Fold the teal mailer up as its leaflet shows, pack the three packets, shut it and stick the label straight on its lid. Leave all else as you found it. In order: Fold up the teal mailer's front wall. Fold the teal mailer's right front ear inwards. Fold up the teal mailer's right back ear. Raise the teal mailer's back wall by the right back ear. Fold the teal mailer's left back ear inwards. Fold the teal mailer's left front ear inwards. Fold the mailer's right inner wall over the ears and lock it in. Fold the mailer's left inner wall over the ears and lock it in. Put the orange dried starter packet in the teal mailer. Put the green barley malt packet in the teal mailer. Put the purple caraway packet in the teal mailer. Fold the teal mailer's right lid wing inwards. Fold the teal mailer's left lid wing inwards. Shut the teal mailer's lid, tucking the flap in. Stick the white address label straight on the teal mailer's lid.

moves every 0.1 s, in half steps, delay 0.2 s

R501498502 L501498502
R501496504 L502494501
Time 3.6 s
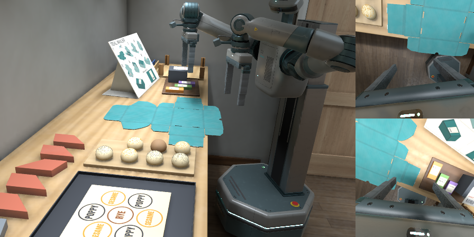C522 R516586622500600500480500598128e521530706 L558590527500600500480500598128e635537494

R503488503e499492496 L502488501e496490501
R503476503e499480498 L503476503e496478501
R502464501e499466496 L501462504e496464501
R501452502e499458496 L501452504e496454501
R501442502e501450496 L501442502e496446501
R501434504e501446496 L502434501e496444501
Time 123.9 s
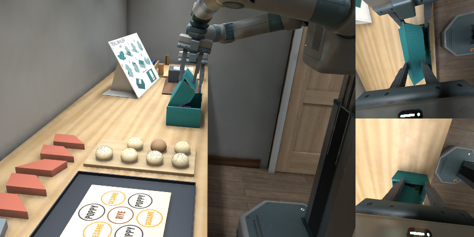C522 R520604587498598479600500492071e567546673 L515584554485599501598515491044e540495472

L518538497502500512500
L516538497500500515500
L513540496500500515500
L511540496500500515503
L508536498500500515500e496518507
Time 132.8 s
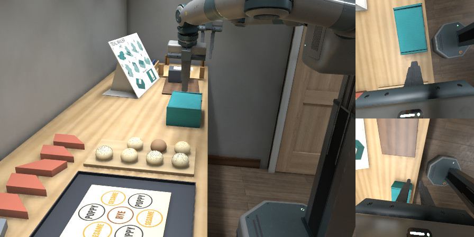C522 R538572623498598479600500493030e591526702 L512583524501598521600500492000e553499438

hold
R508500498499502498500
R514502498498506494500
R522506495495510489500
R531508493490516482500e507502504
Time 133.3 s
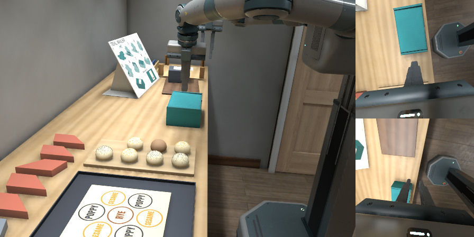C522 R538572623499598479600500492030e591526702 L512583524501598521600500492000e553499438

R541510492489520476500e513500509
R551510489487526471500e516496512
R557510487485532465500e521496514
R562508483483538459500e526500517
R568502481482544453500e528498516
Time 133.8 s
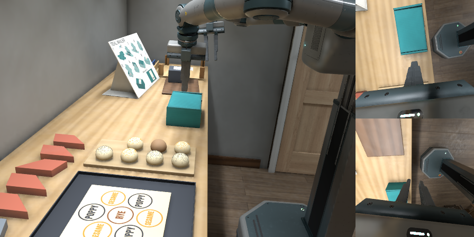C522 R546574621511595471596483479030e593526703 L512583524501598521600500492000e553499438

R571496478479548446500e533498519
R572488476479554439500e538496522
R568480475479560433500e540496521
R561472475480564427500e542498521
R551462476480568420500e546498521
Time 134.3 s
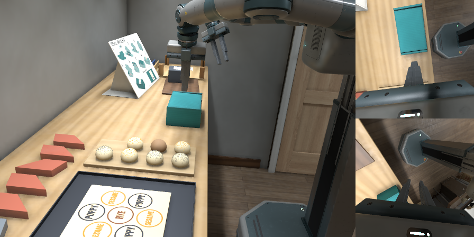C522 R560574617531581450570445454030e601525708 L512583524501598521600500492000e553499438

R539454478481570416500e548498521
R524448482483572409500e553494523
R507444488483574403500e553492522
R489442497482576399500e556494520
R471442509478576396500e558490520
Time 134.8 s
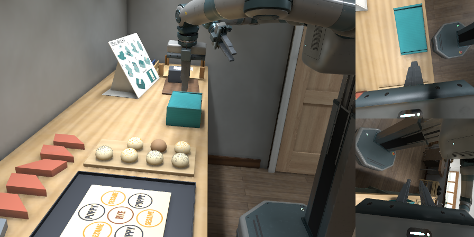C522 R569567613538553424506417445030e612523713 L512583524501598521600500492000e553499438

R455448522477576392500e562492519
R438454538474574389500e560488517
R428466553470572388500
R420478573465570387500
R417490590462570388500
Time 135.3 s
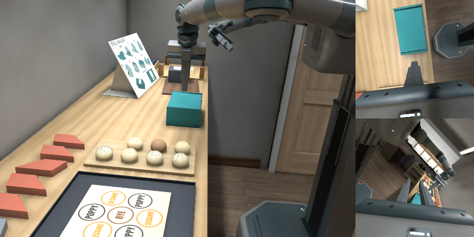C522 R560555617510512401416449485030e626521718 L512583524501598521600500492000e553499438

R418504607458566391500
R424518620456564396500
R432532632453562401500
R442542639450562406500
R456552643448560413500
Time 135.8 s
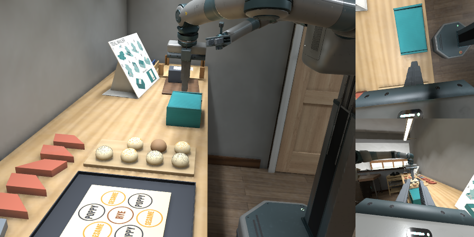C522 R543555639461494408411530535030e640519720 L512583524501598521600500492000e553499438

R471558643448558420500
R485562641449554428500
R495564635449552436500e544490499 Le496502501
R506562628451548444500e539494497
R513560617455546449500e539496497
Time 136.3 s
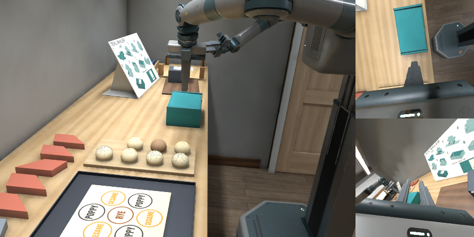C522 R535567670424499435466586539030e652515721 L512583524501598521600500492000e553499438

R520558607459542456500
R524550591464536465500
R523542575470530471500
R521534561476526476500
R518524545482520482500
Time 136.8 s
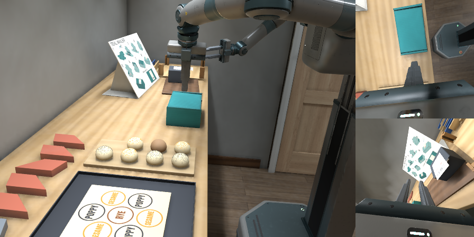C522 R538580693409511460507599512030e661513720 L512583524501598521600500492000e553499438

R515514527488512489500
R508506512494506495500
hold
R502498499
hold
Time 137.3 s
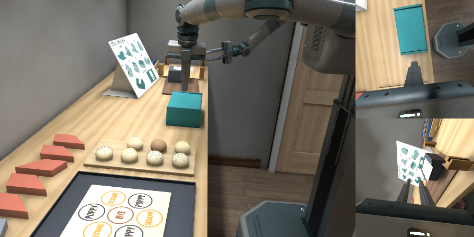C522 R541584701406516469517598500030e664512720 L512583524501598521600500492000e553499438

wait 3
R501496498
hold
hold
R489540497500500500493
R472580498500502500490
R448600499
R431588500
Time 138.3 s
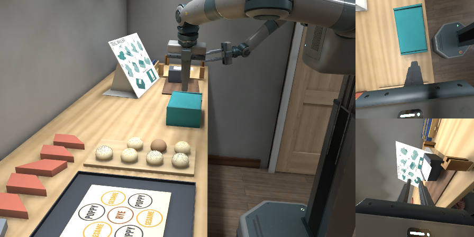C522 R540588701406516469517598500020e662513720 L512583524501598521600501492000e553499438

R427558500
R435530499
R458508498e450514494
Re476504497
R496496499
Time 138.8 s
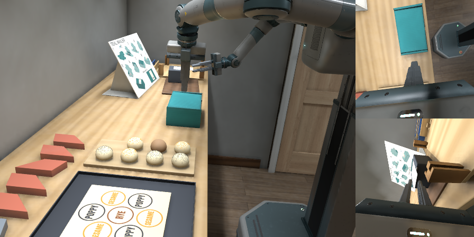C522 R526603702406516469517599499020e641523720 L511583524501598521600500492000e553499438

hold
hold
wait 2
R501496498500500500493
hold
R501496498500500500495
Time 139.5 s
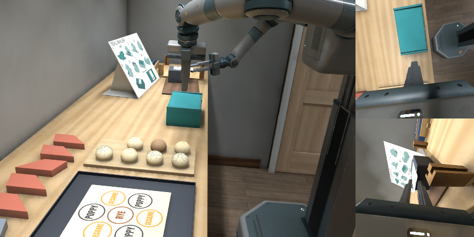C522 R524603702406517470518598500020e639523720 L512583524501598521600500492000e553499438

hold
R503498497500500500497
hold
R504498499
R506488498
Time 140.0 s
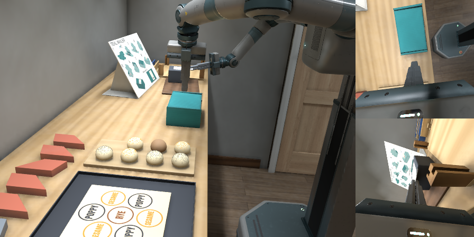C522 R524602702406516470517599499000e639523720 L512583524501598521600500492000e553499438

R510474497
R514458498 L503498497
R520440490
R518418476
R513420448
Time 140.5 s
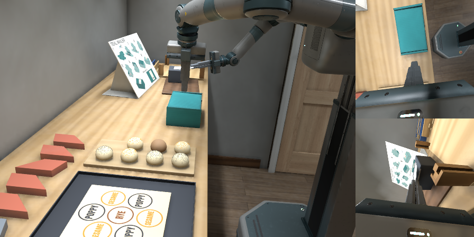C522 R525599702406517470518598499000e642522720 L511583524501598521600500492000e553499438

R508446412
R503474382
R502492370
R501498366500500500500
R503498365
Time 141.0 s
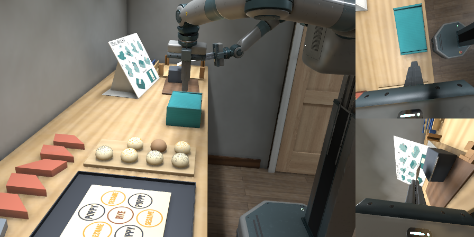C522 R527587692406517470518598499000e652517721 L512583524501598521600500492000e553499438

R503498365
R503498367501502502500e427524493
R501498368e415528488
R501498366e403530484
R501500368502502499500
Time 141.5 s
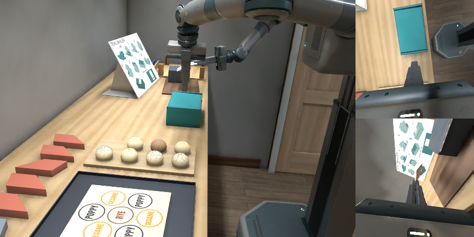C522 R527586661406516471517598499000e642521720 L512583524501598521600500492000e553499438

R503498367
R503498367499502498500
R503498367500502500500
R503498365500502500500e369558435
R503498365e370562423
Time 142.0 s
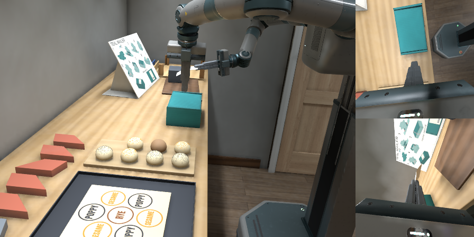C522 R526586635405516472517599499000e621529715 L512583524501598521600500492000e553499438

R503498365500502500500e372566412
R501500368e380568401
R501500368500502500500e387570390
R501504368500502500500e395570382
R499506368e407570374
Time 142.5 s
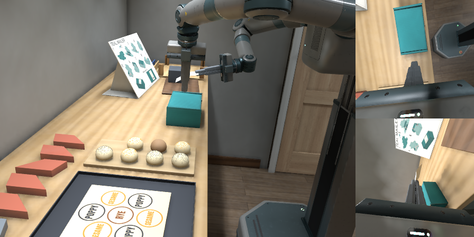C522 R526587604405517474517598499000e594543699 L512583524501598521600500492000e553499438

R499512368500502500500e416568369
R500512377e432560374
R500512389e446552387
R500506418e464534417
R502504453
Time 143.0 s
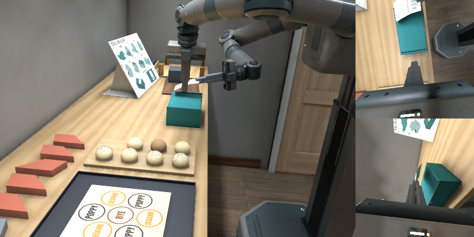C522 R525589576404517476518598498000e573558673 L512583524501598521600500492000e553499438

hold
hold
hold
hold
hold
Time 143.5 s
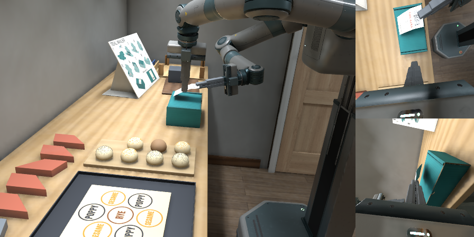C522 R525590565404517476517598498000e569563661 L512583523501598521600500492000e553499438

hold
hold
R501500504
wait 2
R502498501
hold
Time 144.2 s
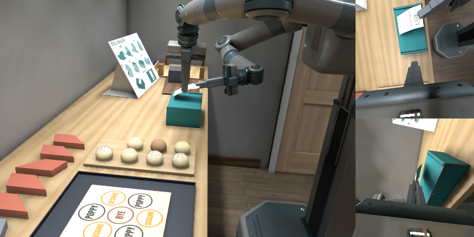C522 R525590565404517476518598498000e569563662 L512583523501598521600500492000e553499438

hold
R500516500 L496500541494500502500
R498532499 L491500580489500504500e451486592
R500538500 L487502613482500503500e437482630
R505532503 L483502622480500504500e442480643
R511528503 L485502622483500505500e449486647
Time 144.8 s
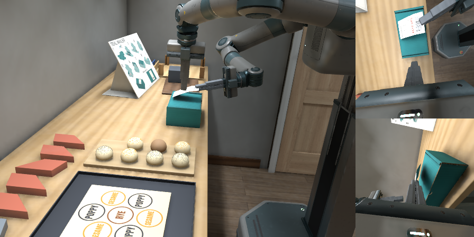C522 R524593565404517476517598499000e570564662 L511584531501599517600501492000e550499444

R511526501 L484502620483500505500e458490651
R508526500 L485506615483500505500e467500650
R506524500 L486520611485498505500e474512648
R504518501 L490550585e482532612
L494578556
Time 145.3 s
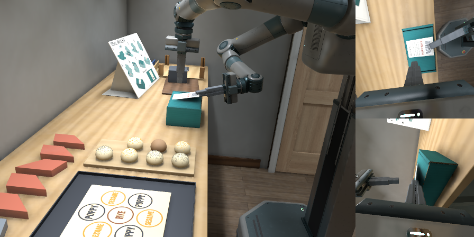C522 R525599565404516476517598498000e572567661 L507585555498600505600502491000e540495475

L499586523499500502500
L500576506
L502556499
L502540499
L504526499
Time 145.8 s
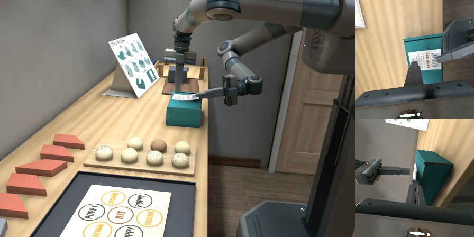C522 R526602565404517476518598498000e573569661 L505600567497600500600503492000e537504492

L501516498
L501510498
hold
hold
hold
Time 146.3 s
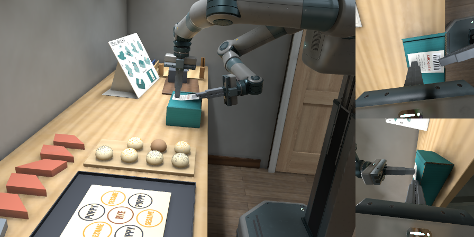C522 R526602565404517476517598498000e572568661 L506604567496600500600504492000e537507492

R502494499500500500509
R506490498
R522486497
R544486499500498500500e507506502
R566478511499490504500e516500524
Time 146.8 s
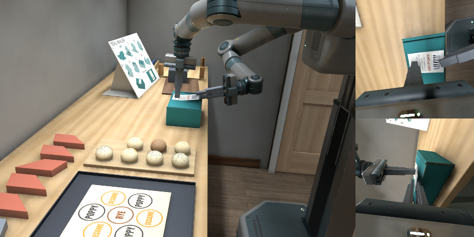C522 R526601565404517476517598498009e572568661 L506604567496600500600504492000e537508492

R573468528499482511500e524482558 L501506498
R568456550498474515500e538456595 L501492498500500500500
R557448568497470518500e563440629 L508478498
R539440580498468520500e582420653 L534474496
R528436585498466520500e608408659 L563478493
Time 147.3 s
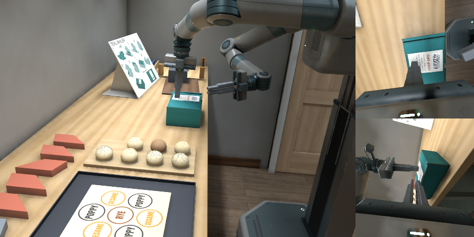C522 R539595571407511465512599499009e576567669 L506604567496600500600504492000e537508492

R521434588498466520500e622398653 L563498493
R518438585500468519500 L542514495
R512458559500476513500 L520526496
R505480530500486506540 L505528496
R502492506501494502540 L501518496
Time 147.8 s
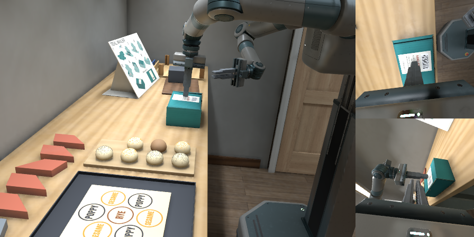C522 R544582589417498444498600499009e599548700 L515603566496600500600504492000e537504489

R499498498500500500540
R501498498500500500531
L501510498
hold
R499500498 L501508498
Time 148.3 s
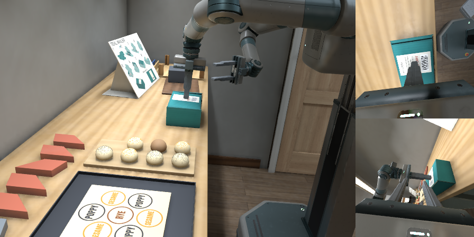C522 R545580592419497441497600499068e604542705 L515605566496600500600504492000e537506489

L501492498e501492502
L507478496e501482498
L534474494e502474493
L561478494
L563498493
L542514495
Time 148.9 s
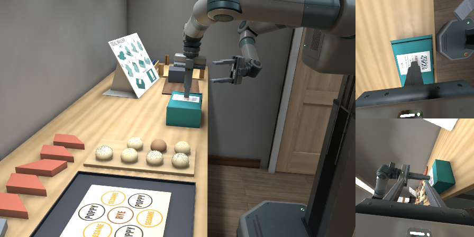C522 R544581592419497441497600499070e604542706 L515603566497600500600503492000e537504488

L518526497
L506528498
hold
L503510497
hold
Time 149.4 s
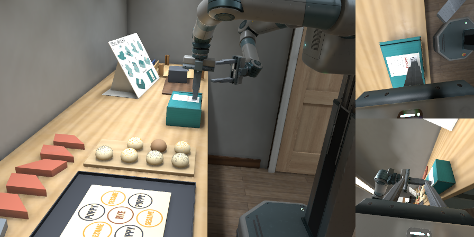C522 R544581592419497441497600499070e604542706 L524605565496600500600504492000e537504488

hold
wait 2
R501498496
hold
R501498496
hold
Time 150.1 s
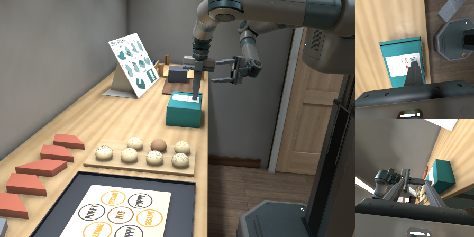C522 R545581591419497441497600499070e604542705 L524605565496600500600504492000e537504487

hold
L503484497
L503458497
L501420491e507446488
L502396479
L501398449
L498418419500500500515
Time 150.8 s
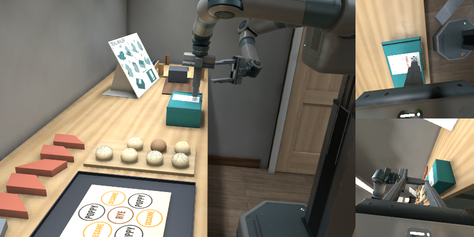C522 R544581591419497441497600499070e604543705 L524600565496600500600504492000e537501486

L494444391
L492460379500500500531e531476388
L495468374e536480386
L495468374499500498524e541482389
L497470373e546488390
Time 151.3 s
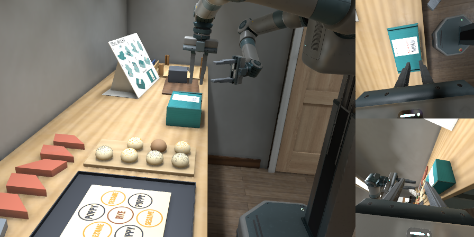C522 R544581591420497441497600499070e604543705 L523584551496600500600504492030e542490468

L495470374500500500525e551492392
L494472372e554496398
L495472380e557494405
L497480415e539498438
hold
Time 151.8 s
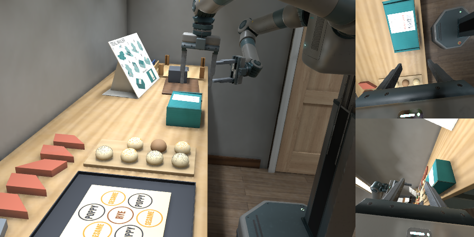C522 R544581591420497441497600499070e604542705 L521577521496600501600504492090e552487444

L500496487498500499500
hold
hold
hold
hold
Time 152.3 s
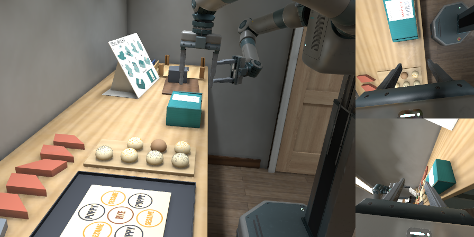C522 R544581591419497441497600499070e604543705 L521575511496600501600504492090e558486435

L504498499
hold
hold
L502496499
hold
hold
